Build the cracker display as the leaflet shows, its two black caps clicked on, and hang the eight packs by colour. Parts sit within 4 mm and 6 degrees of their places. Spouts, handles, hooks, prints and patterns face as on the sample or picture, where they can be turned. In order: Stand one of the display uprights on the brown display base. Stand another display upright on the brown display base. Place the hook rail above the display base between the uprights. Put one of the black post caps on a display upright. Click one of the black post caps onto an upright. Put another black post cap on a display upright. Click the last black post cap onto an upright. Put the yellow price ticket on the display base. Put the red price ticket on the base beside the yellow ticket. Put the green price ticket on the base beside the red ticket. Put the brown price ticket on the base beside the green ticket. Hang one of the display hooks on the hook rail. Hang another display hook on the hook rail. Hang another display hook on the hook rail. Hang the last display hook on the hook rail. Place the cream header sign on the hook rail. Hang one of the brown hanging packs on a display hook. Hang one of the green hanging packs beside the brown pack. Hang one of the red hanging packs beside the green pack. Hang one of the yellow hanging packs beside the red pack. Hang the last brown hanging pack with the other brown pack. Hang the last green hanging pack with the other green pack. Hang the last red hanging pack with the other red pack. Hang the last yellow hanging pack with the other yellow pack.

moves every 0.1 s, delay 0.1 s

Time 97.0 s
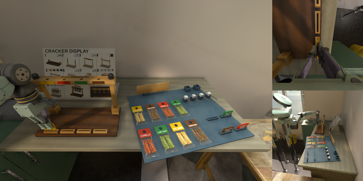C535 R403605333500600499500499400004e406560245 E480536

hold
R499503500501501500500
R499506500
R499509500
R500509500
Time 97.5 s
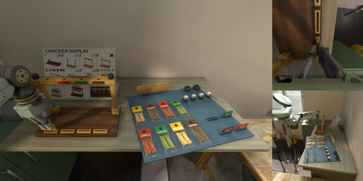C535 R403606333500600500499500400004e406561244 E480536

R500507500
R500505500
R500503500
hold
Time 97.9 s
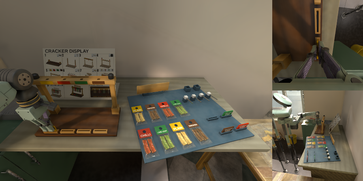C535 R403609333500600500499500400004e406562244 E480536

hold
R500500500500500500513
hold
hold
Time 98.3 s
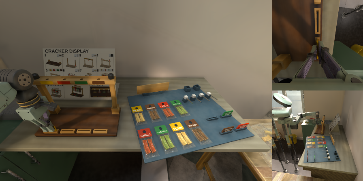C535 R403609333500600500499500400007e406563244 E480536

hold
hold
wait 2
R500496500
R500492500
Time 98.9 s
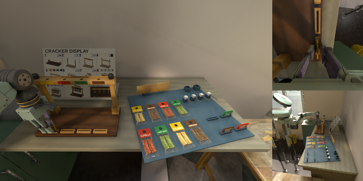C535 R403609333500600500499500400019e406563244 E480536

R500490500
R500491500
R500495500
hold
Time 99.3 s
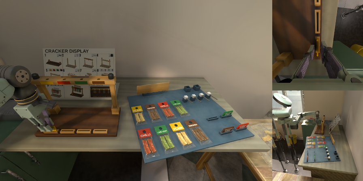C535 R403606333500600500499500400019e406561244 E480536

hold
R500493500
R501485500
R505475500
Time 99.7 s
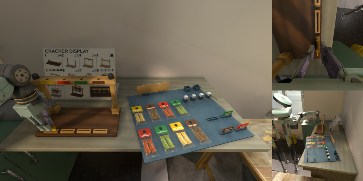C535 R403604333500600500499500400019e406560244 E480536

R511470500
R523473501500499500500
R535479501
R546486501500499500500
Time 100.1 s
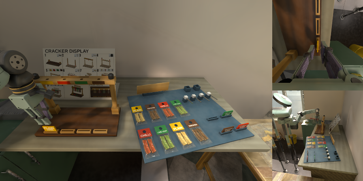C535 R408593334500600501499501400019e408554246 E480536

R553490501500499500500
R556492501500498499500
R557492502500498499500
R556493502
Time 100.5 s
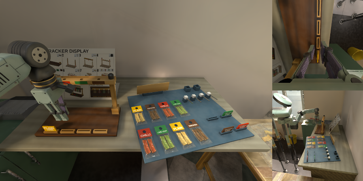C535 R429588334500600501501501400019e410549248 E480536

R556494501500499499500e508484517
R557494501499498499500e509484520
R556495502e505495529
R555496502500499499500e505499532
